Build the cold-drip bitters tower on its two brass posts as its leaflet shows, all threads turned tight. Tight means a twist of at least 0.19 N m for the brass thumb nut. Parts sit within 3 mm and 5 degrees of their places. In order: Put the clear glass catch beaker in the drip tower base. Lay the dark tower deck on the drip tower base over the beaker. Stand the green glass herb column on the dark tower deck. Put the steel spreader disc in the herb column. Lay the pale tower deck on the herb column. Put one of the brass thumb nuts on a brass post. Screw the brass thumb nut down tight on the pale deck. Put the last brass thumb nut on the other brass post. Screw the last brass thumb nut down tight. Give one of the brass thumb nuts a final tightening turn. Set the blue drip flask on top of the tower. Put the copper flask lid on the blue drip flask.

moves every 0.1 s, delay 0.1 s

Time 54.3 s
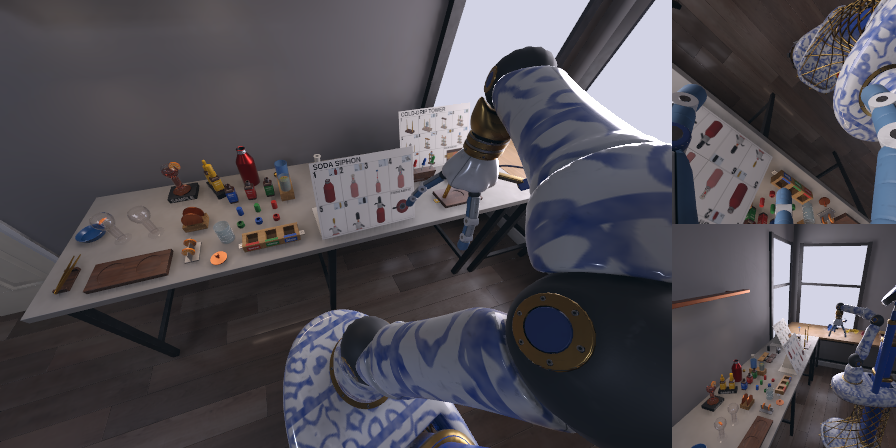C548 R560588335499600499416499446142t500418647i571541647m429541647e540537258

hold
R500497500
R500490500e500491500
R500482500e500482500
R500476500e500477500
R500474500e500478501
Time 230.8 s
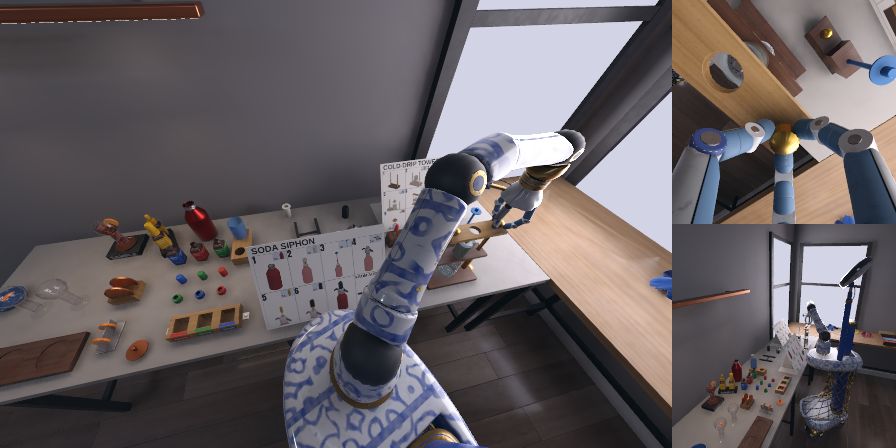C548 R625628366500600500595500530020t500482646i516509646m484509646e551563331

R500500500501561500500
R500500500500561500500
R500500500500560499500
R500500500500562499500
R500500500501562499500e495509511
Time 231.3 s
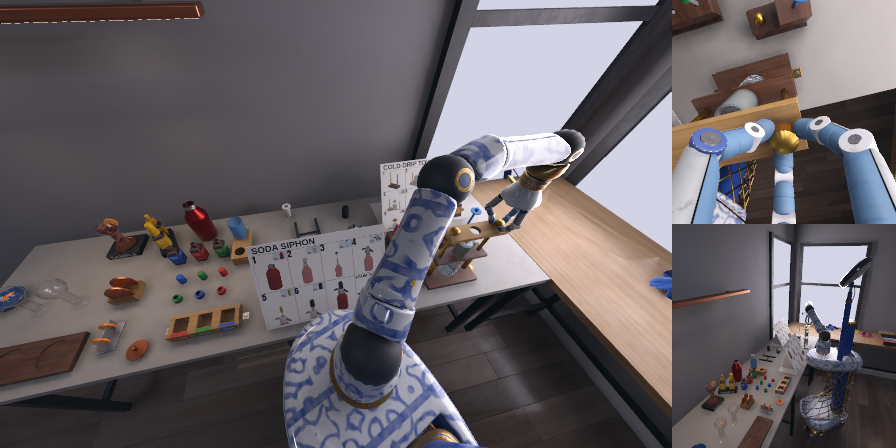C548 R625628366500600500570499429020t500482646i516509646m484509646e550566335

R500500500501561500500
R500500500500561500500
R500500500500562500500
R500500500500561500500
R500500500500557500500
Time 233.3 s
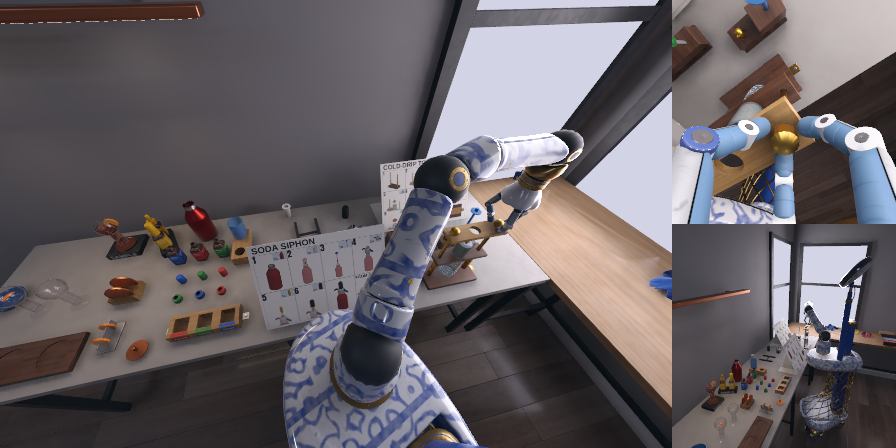C548 R625629366500600500576500435031t500477646i520512646m480512647e550565334

R500499500499439500500
R500499501499439500500
R500500500500439500500
R500500499500439500500
R500499500500439500500
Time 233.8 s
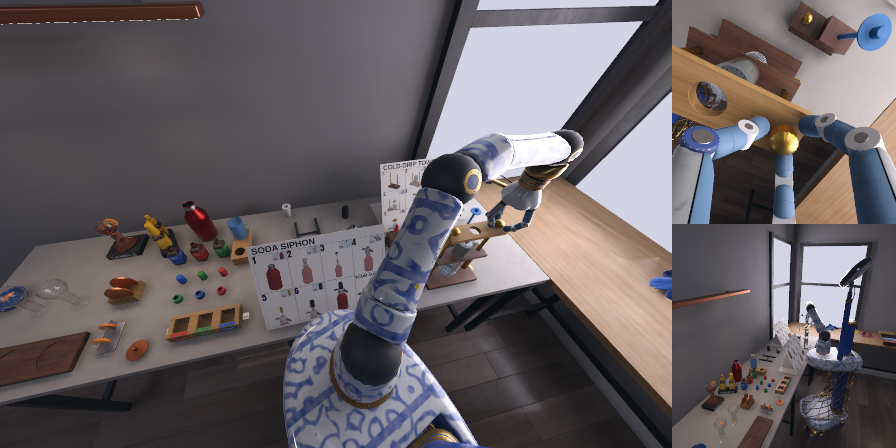C548 R625629366500600500593500538031t500476646i521512647m480512647e552561330

R500499500499440500500
R500500500499440500500
R500500500499440500500
R500499500500439500500e504497493
R500499500500440500500
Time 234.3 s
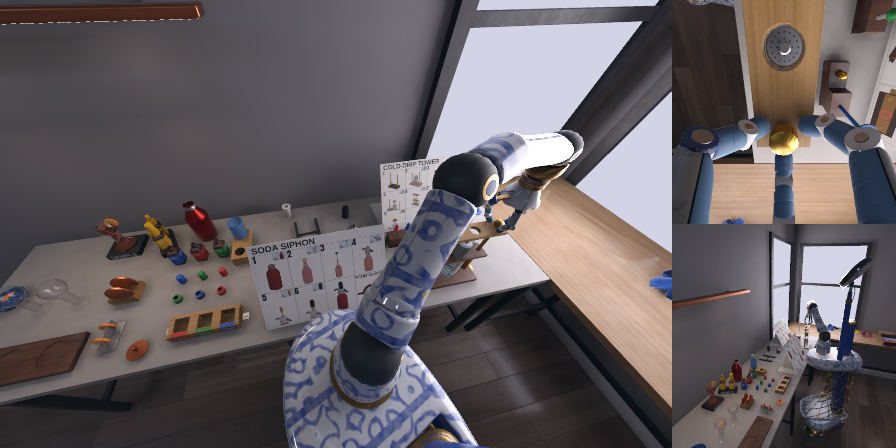C548 R625629366501600500509500600031t500476646i521512647m480512647e555559325

R499500500499440500500
R500500500499440500500
R500500500499439500500
R500500500500439500500
R500500500500439500500
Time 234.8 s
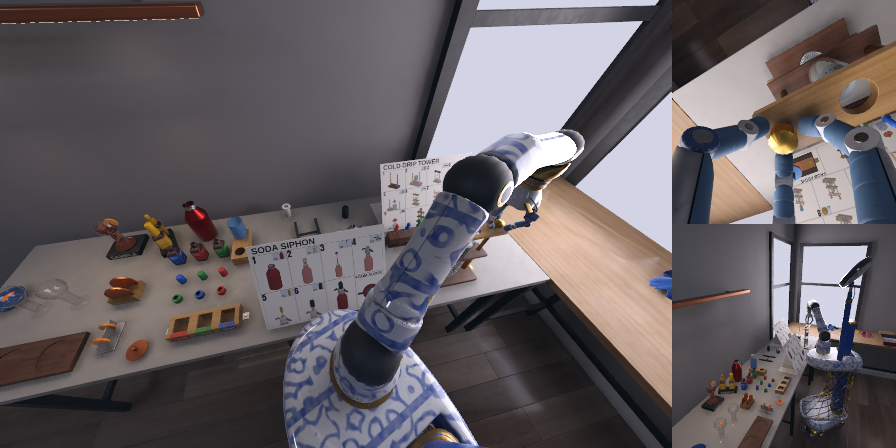C548 R625629366500600500416500555031t500476646i521512647m480512647e558557321

R500499499499440500500
R500499500499444500500
R500500500500463500500
R500500500
hold
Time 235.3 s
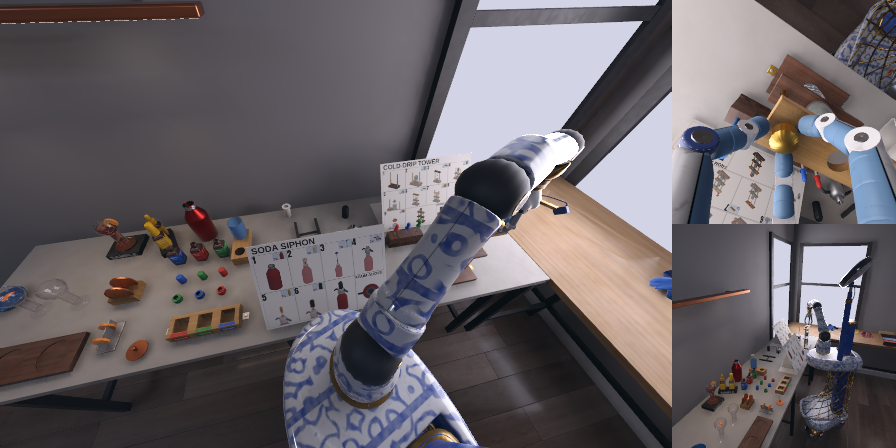C548 R625629366500600500404500473031t500476646i521512647m480512647e560557318

hold
R500500500500503500500t500502500i497499500m503499500
R500500500500507500500t500505500i495498500m505498500
R500500500500513500500i495498500m505497500
R500500500500521500500t500505500i495497500m504497500
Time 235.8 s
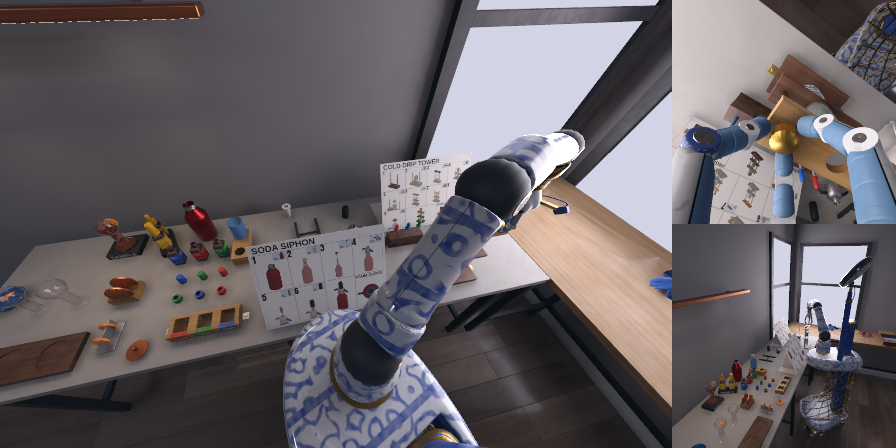C548 R625629366500600500403500476027t500478646i519511647m482511647e560557318

R499500500500537500500t500502499i496498498m503498498
R499500500501552500500t500506497i491495495m509494495
R500500500501560500500t500511494i485493491m515491491e492502511
R500499500500562500500t500512494i484492491m515491491
R500499500500562500500
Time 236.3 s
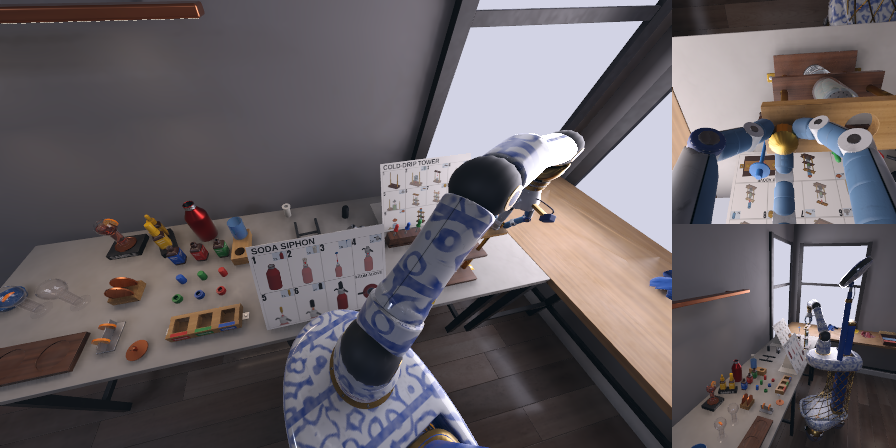C548 R625629366500600500417500556020t500482646i516508646m485509646e557558322

R500499500501563500500i484493492
R499499500501563500500
R499499500500563500500m514490492
R499499500500562500500
R500499500501562500500
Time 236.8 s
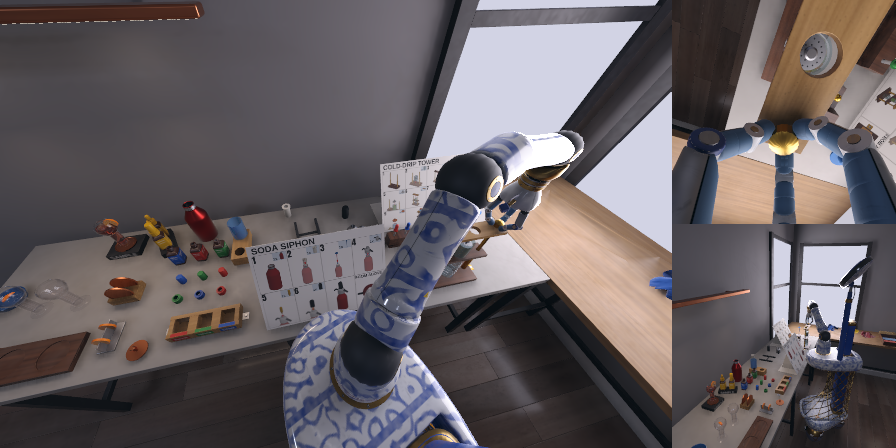C548 R625629366500600500514500599020t500482646i516508646m485509646e554560326

R500499500501562500500
R499499500500560500500
R499499500500551500500e495506510
R499499500501541500500
R500499500501536500500
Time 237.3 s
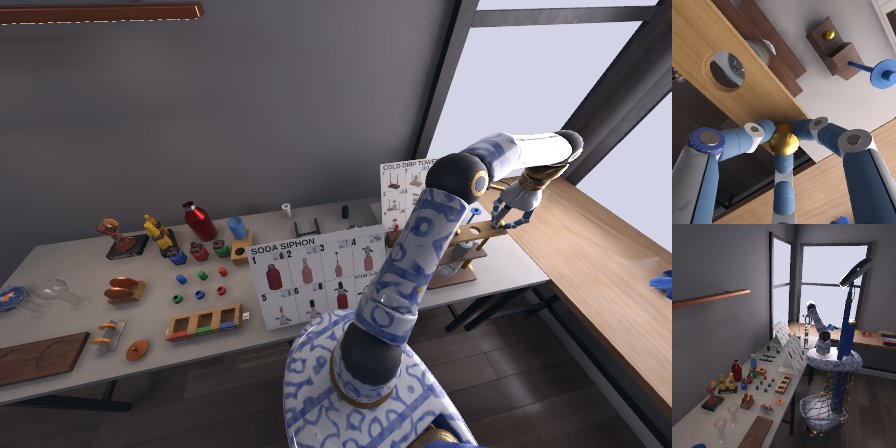C548 R625629366500600500589500547020t500482646i515509646m484509646e552562330

R500499500500535500500
R500499500500535500500
R499499500500535500500
R499499500500535500500
R499499500500535500500
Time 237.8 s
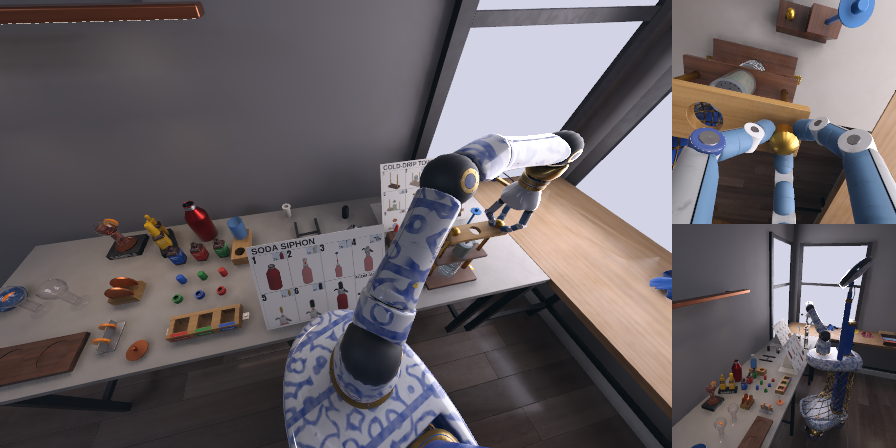C548 R625629366500600500598500478020t500482645i515509646m484509646e550564333

R499499500501535500500
R499499500501535500500
R499499500500535500500e496507507
R499499500500535500500
R500499500500535500500
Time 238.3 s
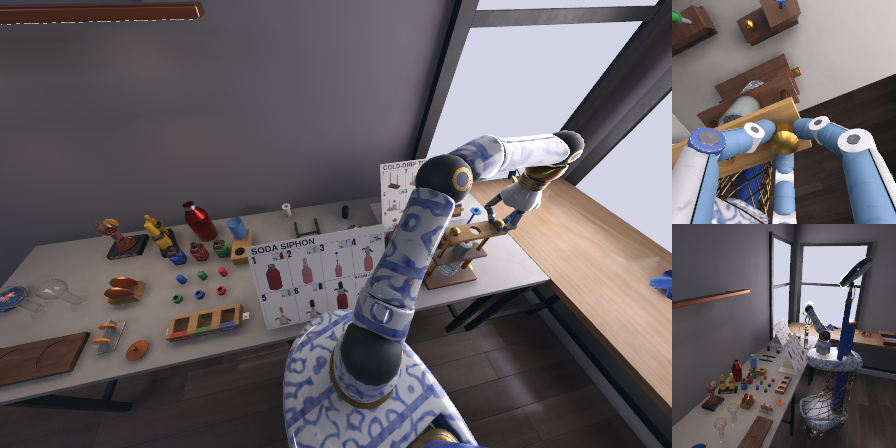C548 R625629366500600500570500429020t500482645i516509646m485510646e549566335

R500499500500535500500
R500500500500536500500t500509496i486496493m511490493
R500499500500534499500t500510496i483496492m512488492
R500500500500494500500i482496491m512487491
R500500500t500511495i481497491m511485492
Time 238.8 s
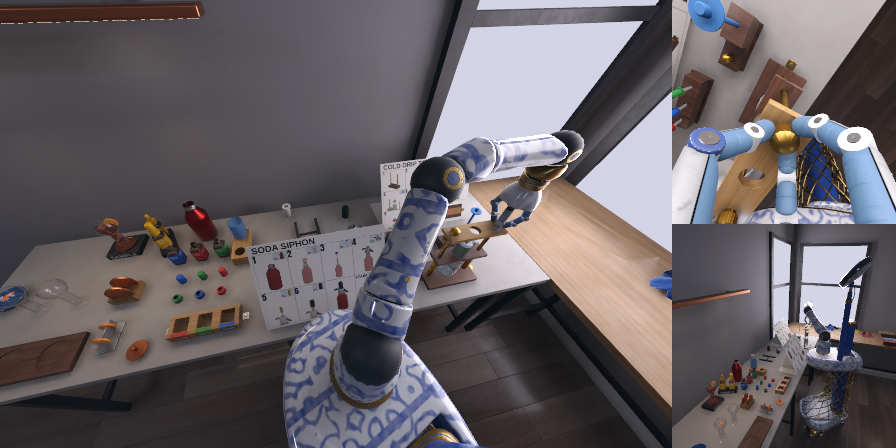C548 R625629366501600500514500401020t500482646i517506646m487512646e549568337

hold
hold
hold
R499500500500502500500t500513494i480494490m517486489
R499500500500505500500t500517491i476491486m521483485
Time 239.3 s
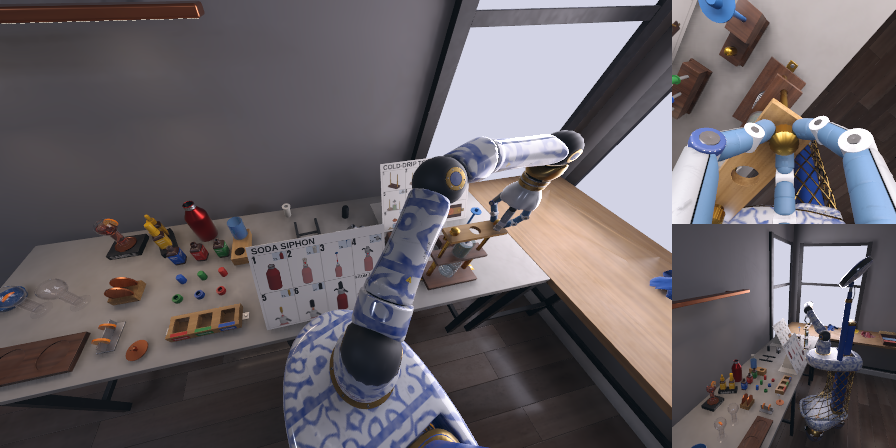C548 R625629366500600500532500405020t500482646i516508646m485510646e549568337

R499499500500508500500i475490485m522483484
R500499500500511500500t500517491m522482484
R500499500500514500500i474491485m521481484
R500499500500515500500i473492485
R500500500500516500500i473493485m519480484
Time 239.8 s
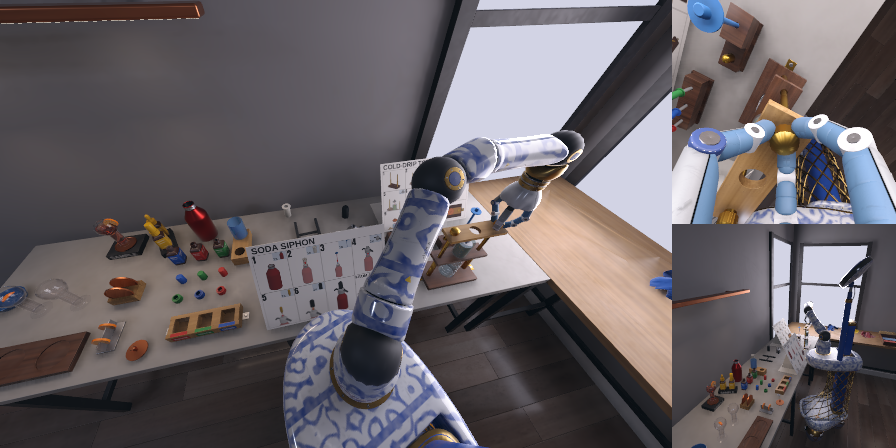C548 R625629366500600500518500402019t500482645i517507646m486511646e549568337

R499500500500516500500i473495485m519478484
R499499500500512500500
R499499500500508500500i472497485m518476484
R499499500500506500500
R499499500500506500500i472499486m517475484
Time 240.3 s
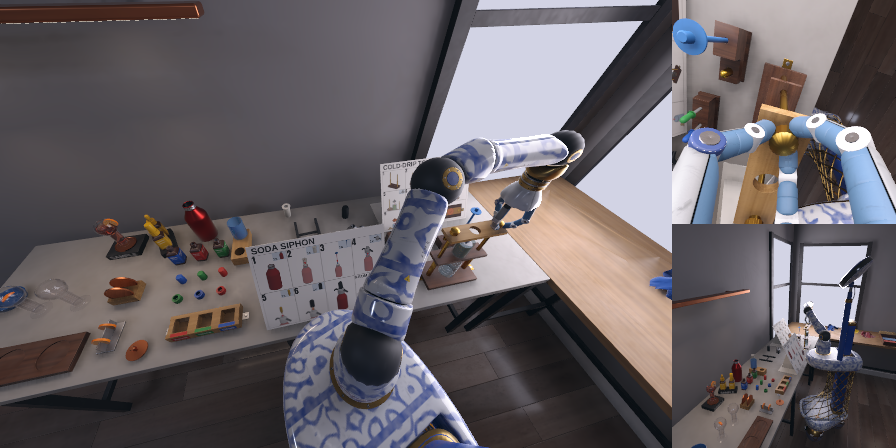C548 R625629366500600500495500400019t500483645i516505645m487512646e549569338

R499499500500505500500
R499499500500505500500
R498499500500506500500i472500486m517474484
R498499500500506500500
R498499500500506500500i472501486m516473483
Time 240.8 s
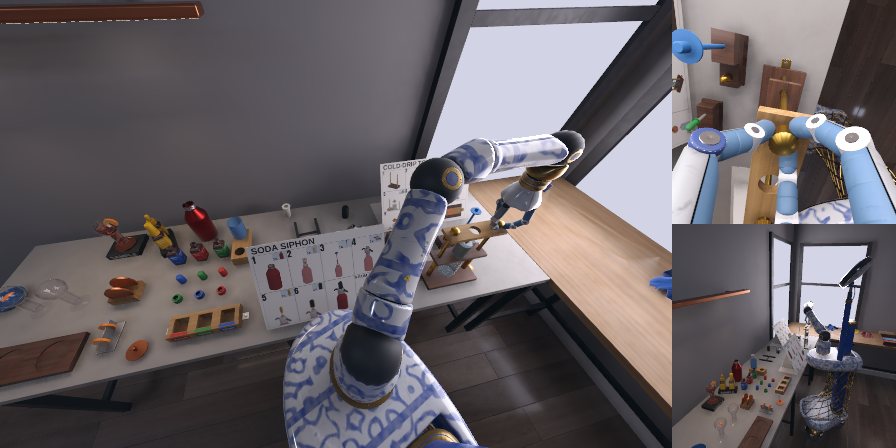C548 R625629366500600500487500401019t500482645i516505646m487512646e549569338

R499499500500500500500
Rt501518490i472502486m516472483
hold
hold
Ri481492488m517473482
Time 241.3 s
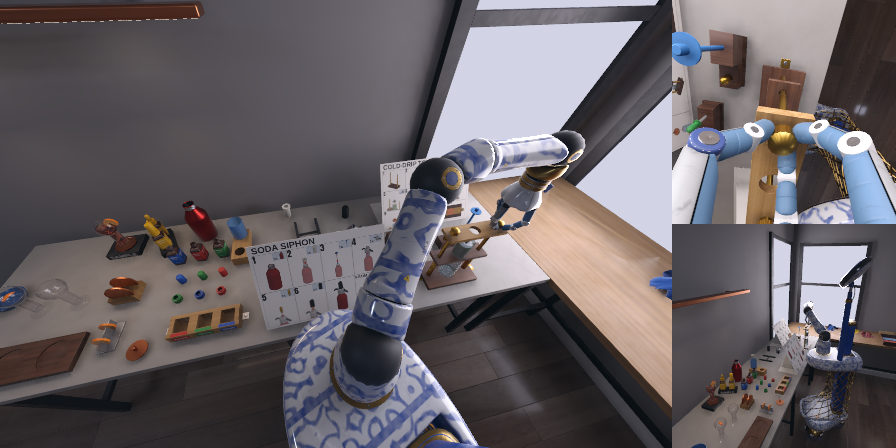C548 R625629366500600500485500401019t500481646i505516643m486510646e549569338

Rt500520490i496485496m518479484
R501499499500501500500t500519490i503482499m519493489
R500499498500503500500t500516492i496477493m518509495
R501499498500507500500
R501499498500511500500
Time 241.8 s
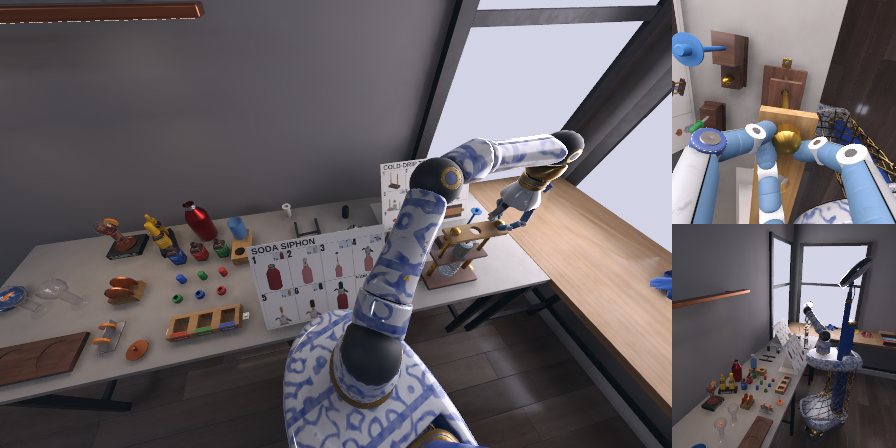C548 R625629366500600500483500401018t500484645i498519640m490488638e549569338

R501500498500513500500t500515493i496478494m515509497
R501500498500513500500t500514493i498478494m514509497
R501500498500514500500t500513494i499479495m512510498
R502500497500514500500t500511495i501481497m511511499
R503500497499514500500t500510495i502482498m508511500
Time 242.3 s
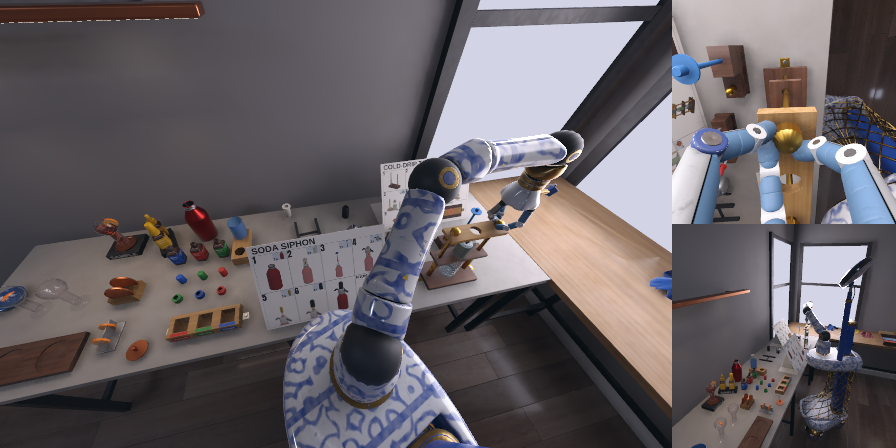C548 R625629366500600501460501408016t500484645i498518641m491490639e548570339

R503500497499514500500t500509496i503483499m507511501
R503500497500514500500t500508497i504484499m506512502
R503500496500514500500t500507497
R503501496500510500500t500506497i504484499m505511502
R504501496t500505497i504485499m504512502
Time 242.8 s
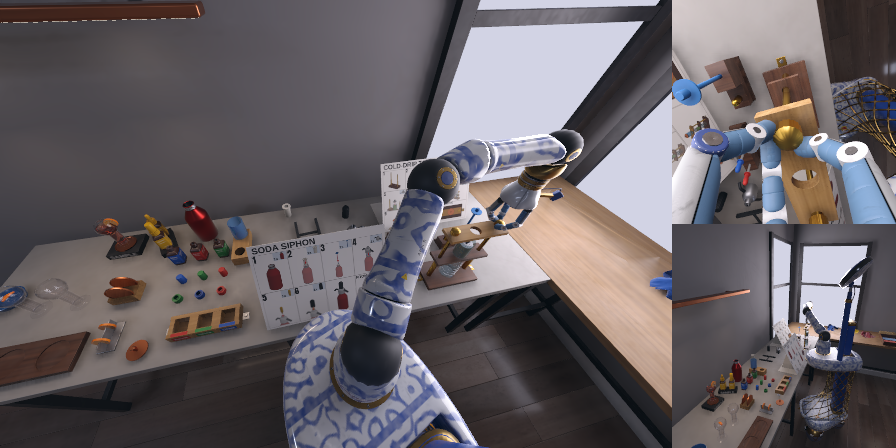C548 R625628366499600501440500420016t500483646i502518643m490492640e549571340

Rt500505498i504486500m503512503
Rt500505498
R501500499500500500500t500506497i503485499m505511501
Rm505511501
Rt500508497i501484498m506509500
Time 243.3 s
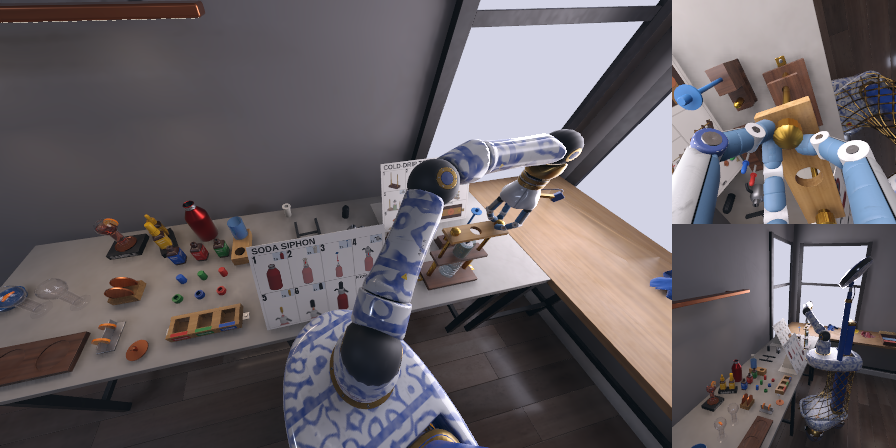C548 R624628367499600501438500422016t500483646i504518644m489496642e548571340

Ri500486498m507503498
R501500500500500500500t500507497m507500497
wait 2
Rt500507497i499488498m506500498
hold
R500500500500500500500m505499498
hold
Ri499490499
R501500500
Rt500505498i498495499m503500499
Rt500501500i499498500m501500500
Rt500499500i501500500m499500500
Rt500498500m499501500
Rt500498500i503500500m498501500
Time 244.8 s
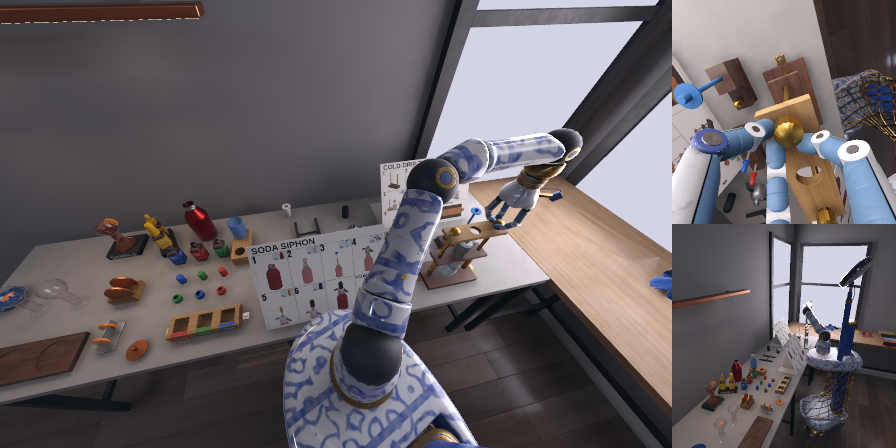C548 R624628367499600501438500422017t500482647i505519644m488498643e548571340

Rt500497500i503500500m498502500
Rt500494500i509501501m493507501
Rt500494500i516498502m491511503
Rt500495500i517498502m492511503
Ri514498501m495508502
Ri505496501
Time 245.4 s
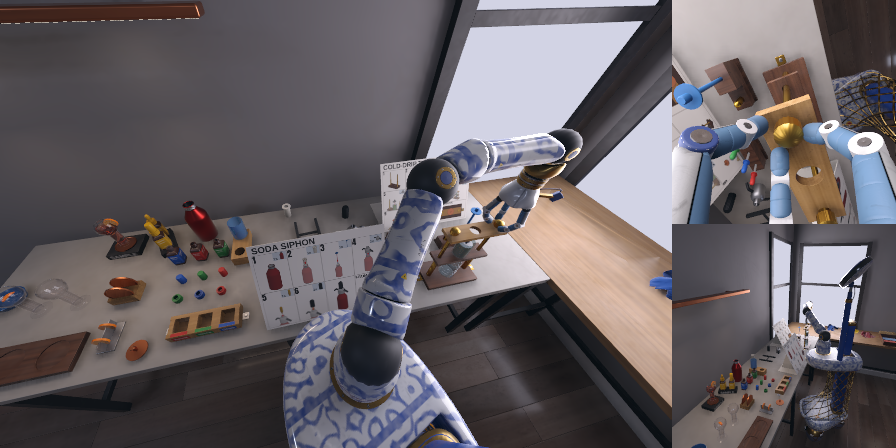C548 R624628367499600501438500422035t500474647i522518646m479509646e548571340

Ri500496501m498503501
hold
Ri498498500
hold
hold
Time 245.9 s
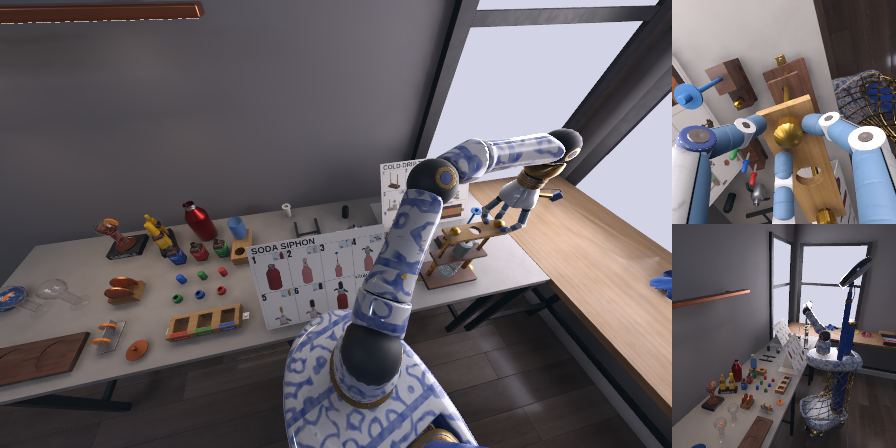C548 R624628367499600501438500422037t500473647i524514647m477513647e548571340

R504501497499494499500t500498500i501501500m498501500
R507502494499485499500
R506502494499467499500
R504501496499451499500m499501500
R502501498499442499500i501500500
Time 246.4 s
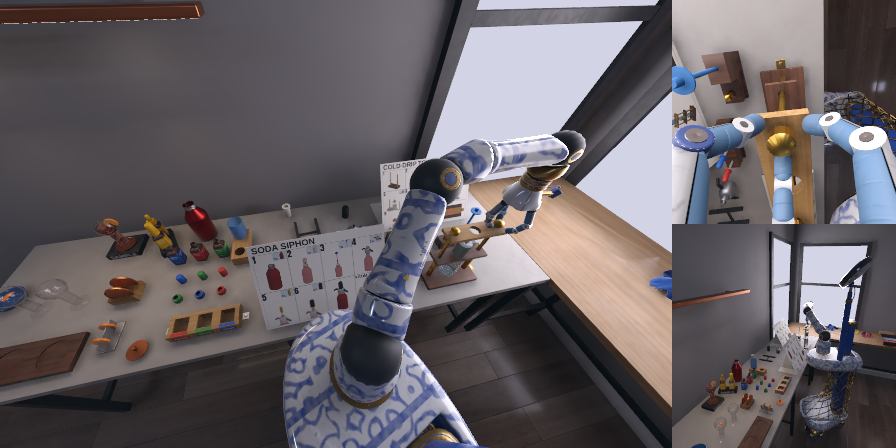C548 R626629365500600499467500406040t500472647i524514647m475513647e549570339

R502501498499440500500
R501501499499440501500m500502500e503494493
R501501500499439501500
R500501500499440500500t500499500
R499501500500440500500
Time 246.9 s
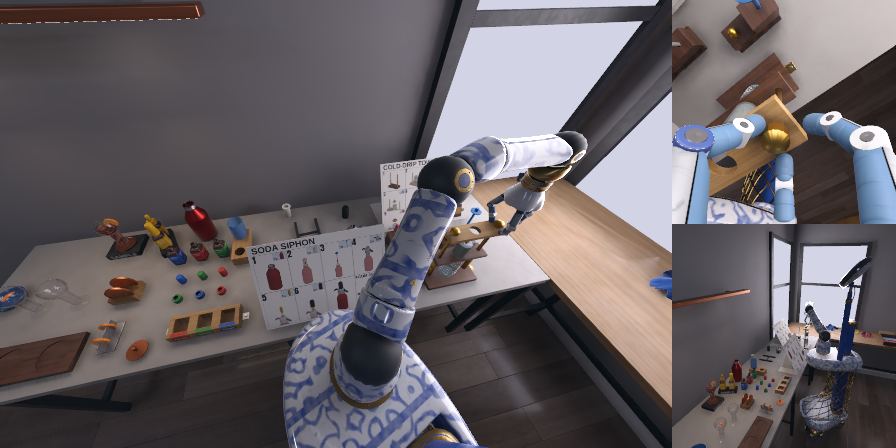C548 R627629365501600499574499433041t500472646i525514647m475515646e551565334

R499501499499440500500
R500500500499444500500
R500500500499464500500t500498501m500499500
R500500500500485500500
hold
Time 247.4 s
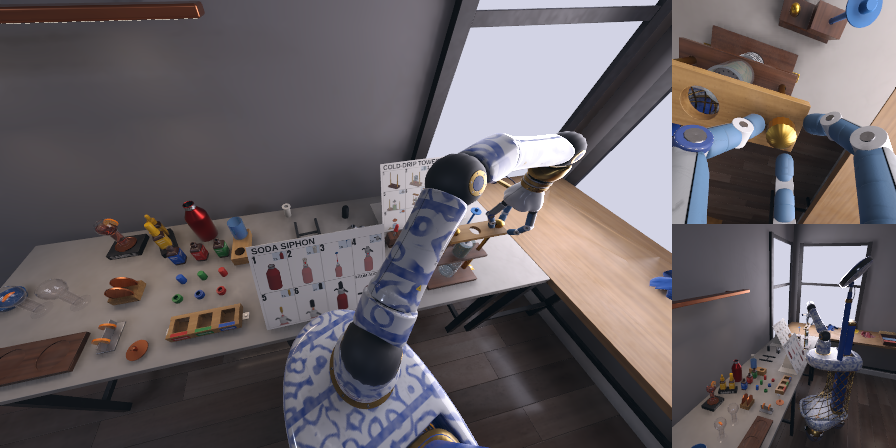C548 R627629365501600500600499502041t500472646i525515647m475515646e552562330

R500501500
Rt500502500m502499500
Rt500508500m507496500
Rt500512500m510494500
R500501500500501500500t500503500i497497499m502499500
R501501500500503500500t500502498i491494497m504498497
